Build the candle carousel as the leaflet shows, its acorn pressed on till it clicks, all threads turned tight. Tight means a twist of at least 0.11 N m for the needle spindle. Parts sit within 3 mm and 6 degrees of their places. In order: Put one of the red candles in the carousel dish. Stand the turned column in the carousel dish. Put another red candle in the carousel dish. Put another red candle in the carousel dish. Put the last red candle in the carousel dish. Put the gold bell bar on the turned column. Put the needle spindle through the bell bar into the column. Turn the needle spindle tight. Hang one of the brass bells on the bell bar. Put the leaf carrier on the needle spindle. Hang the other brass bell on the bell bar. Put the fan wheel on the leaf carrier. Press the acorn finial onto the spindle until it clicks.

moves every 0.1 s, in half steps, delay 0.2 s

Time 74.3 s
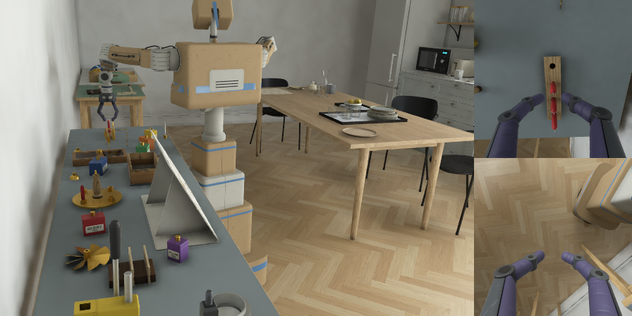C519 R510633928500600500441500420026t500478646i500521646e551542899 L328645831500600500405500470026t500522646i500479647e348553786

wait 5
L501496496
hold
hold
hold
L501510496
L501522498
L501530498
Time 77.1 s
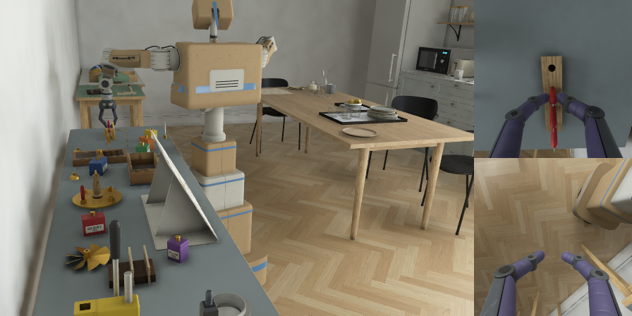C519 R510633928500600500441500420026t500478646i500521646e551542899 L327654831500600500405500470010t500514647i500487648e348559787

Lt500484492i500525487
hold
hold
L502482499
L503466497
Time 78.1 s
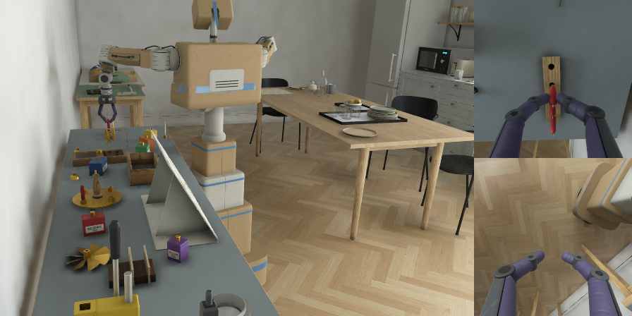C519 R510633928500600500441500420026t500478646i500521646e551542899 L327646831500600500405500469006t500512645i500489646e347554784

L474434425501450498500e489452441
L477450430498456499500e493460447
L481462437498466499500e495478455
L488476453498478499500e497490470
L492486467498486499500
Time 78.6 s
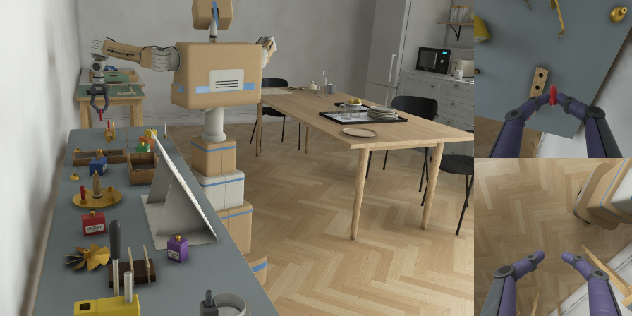C519 R510632928500600500441500420026t500478646i500521646e551542899 L321629815500600501423500437006t500512645i500489646e343543768

L496494482
hold
hold
hold
B500500502
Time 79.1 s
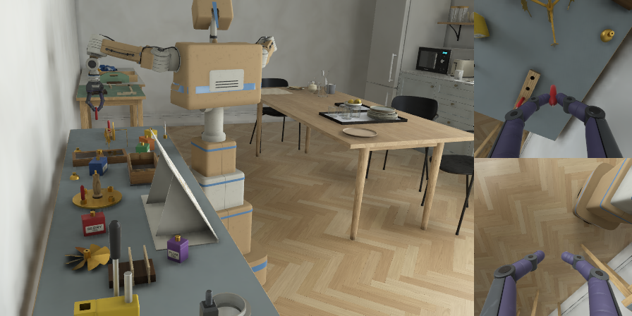C519 R510632928500600500441500420026t500478646i500521646e550543899 L319626808500600500431500428006t500512645i500489646e342542762

B500501508
B499503517
B498504527
B497505536
B497506545
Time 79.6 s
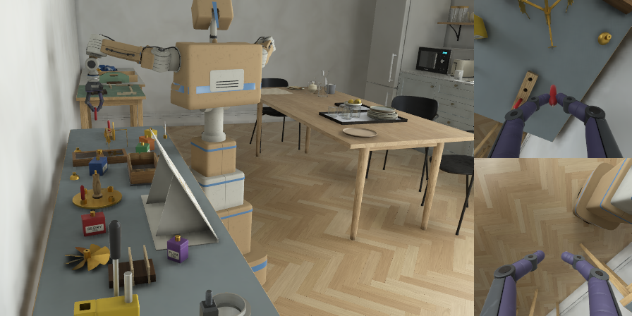C519 R506633928500600500443500418026t500478646i500521646e547543900 L318626804500600499432499426006t500512645i500489646e343541758

B496507554
B495508561
B495509567
B495510572
B494510577
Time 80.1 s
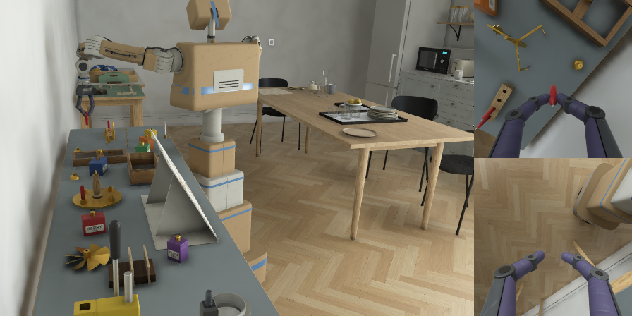C519 R480633928500600500458500409026t500478646i500521646e525543907 L316626773500600499446500416006t500512645i500489646e348541732

B493511582
B493511583
L504496498 B493511586
B493511585
B493511585
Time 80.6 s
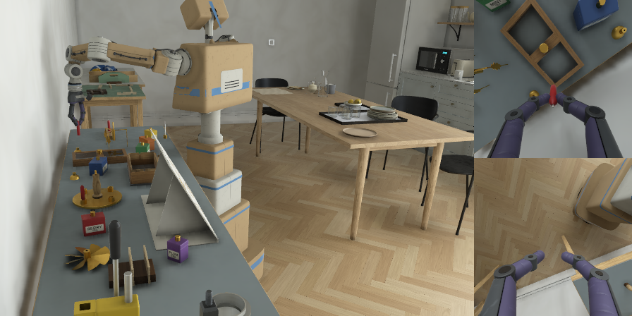C519 R438632917500600500484500401026t500478646i500521646e487543910 L324626723500600500471500404006t500512645i500489646e366541693

B494511582
B494511578
B494510575
B494509570
B495508564
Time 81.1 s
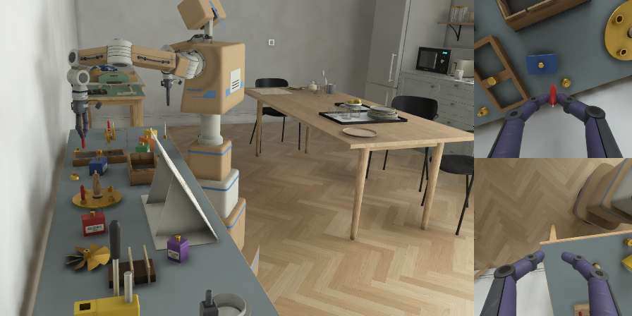C519 R398632893500600500515500401026t500478646i500521646e447543902 L348626674500600500501500400006t500512645i500489646e397541658

B496508556
B497507549
B497506541
B497504533
B498503523
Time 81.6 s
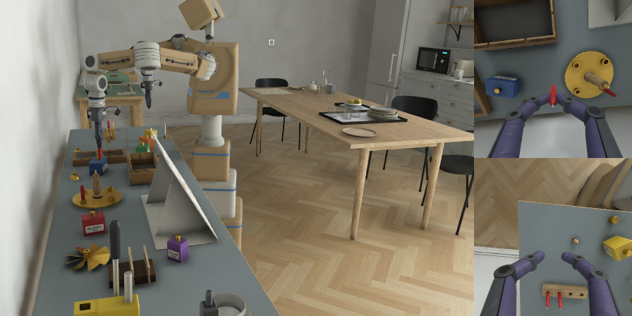C519 R373632867500600500538500407026t500478646i500521646e417543886 L376626642500600500525500403006t500512645i500489646e429541637

B499502513
hold
hold
hold
hold
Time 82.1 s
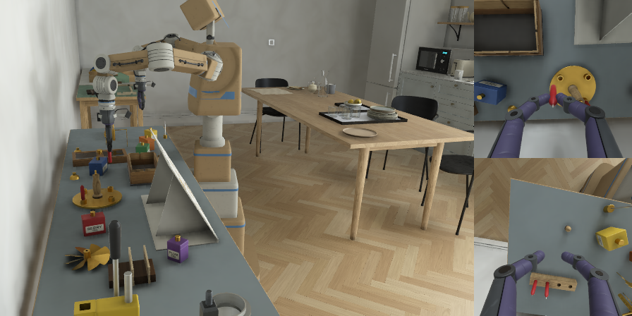C519 R368632859500600500543500410026t500478646i500521646e412543882 L384626635500600500531500405006t500512645i500489646e435541634

hold
L504510493500496500500
L505524485500490500500
L505544478500482500500
L505562476502476500500
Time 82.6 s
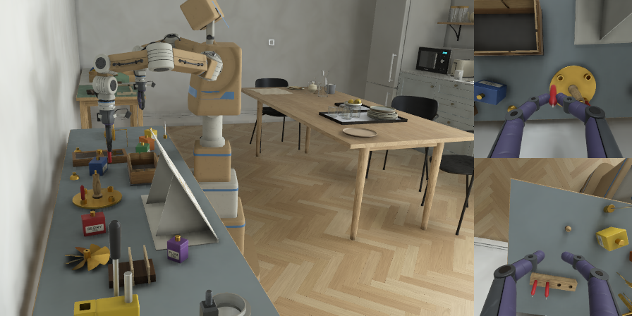C519 R368632860500600500543500410026t500478646i500521646e413543882 L384628634501600500532500405006t500512645i500489646e435543634

L506566480502474501500
L503558487500478502500
L504542493499484502500
L503530497499490502500
L502512500
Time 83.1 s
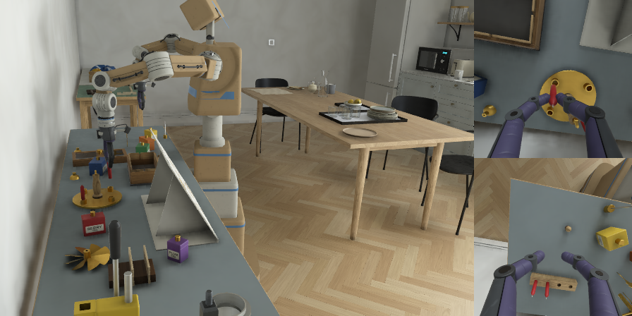C519 R368632860500600500543500410026t500478646i500521646e413543882 L385643629501600501550501414006t500512645i500489646e433551634

hold
L502496501500500500500
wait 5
L504498501
L504500501500500502500
L504504501499500504500
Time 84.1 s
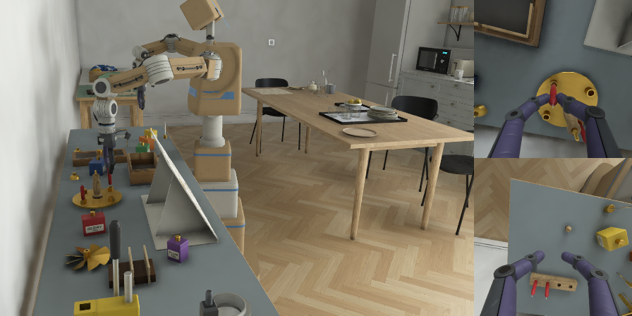C519 R368632860500600500543500410026t500478646i500521646e413543882 L385646629500600501553501415006t500512645i500489646e434553634

L504504499
L502504500
L502502501
L502504501
L502506501
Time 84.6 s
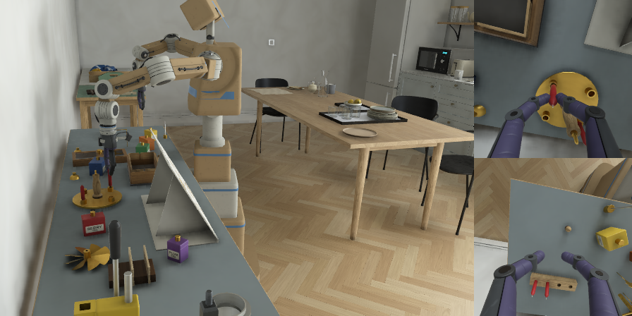C519 R368632860500600500543500410026t500478646i500521646e413543882 L385648629498600500553501415006t500512645i500489646e435553633

L502508501
L502506501
L502506501
L502506501
L502508501
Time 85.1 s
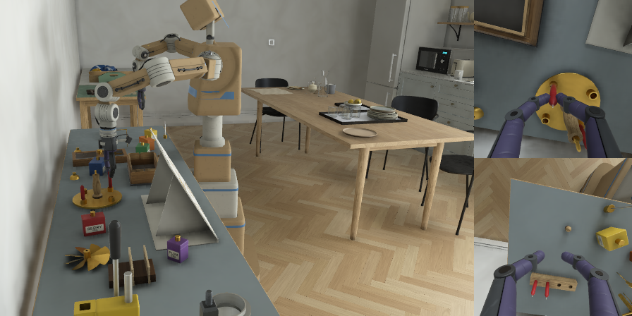C519 R368632860500600500543500410026t500478646i500521646e413543882 L385650629498600500553501415006t500512645i500489646e434555633

L502508501
L502508501
L502506501
L502504501
hold
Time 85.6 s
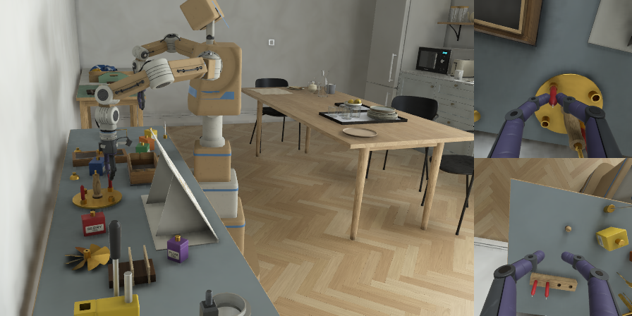C519 R368632860500600500543500410026t500478646i500521646e413543882 L385653629498600500553501415006t500512645i500489646e434556634

L502496501
L504496499
hold
hold
hold
L502498501
